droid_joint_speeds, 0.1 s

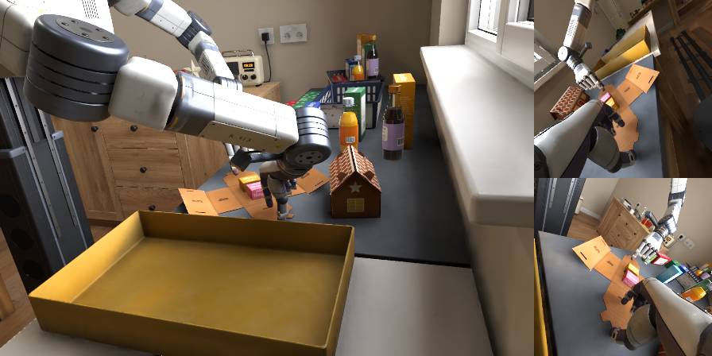R joints 62 20 -93 57 123 -68 -103, 501 -45 19, -8 12 -99, -55 82 14, 29, tips 15 17 124, 15 77 125, 7 44 75, -10 40 66, -22 40 59. L joints 21 67 -69 116 68 -20 -29, 341 182 19, 6 -13 -99, -40 90 -14, 29, tips 15 -16 124, 15 -76 125, 6 -44 74, -10 -40 66, -22 -39 59. Torso joints 751. Base. Camera 677 -716 369, -25 89 -38, 97 23 -9

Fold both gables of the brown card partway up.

[-0.02, -0.01, 0.00, 0.09, -0.04, 0.07, 0.09, 0.70, 0.000, 0.000, 0.000, 0.000, 0.000, 0.000, 0.000, 0.000, 0.000, 0.000, 0.000, 0.000, 0.000, 0.000, 0.000, 0.03, -0.10, 0.03, -0.03, -0.08, -0.09, 0.09, 0.71, 0.000, 0.000, 0.000, 0.000, 0.000, 0.000, 0.000, 0.000, 0.000, 0.000, 0.000, 0.000, 0.000, 0.000, 0.000, -0.001, 0.000, 0.000, 0.00]
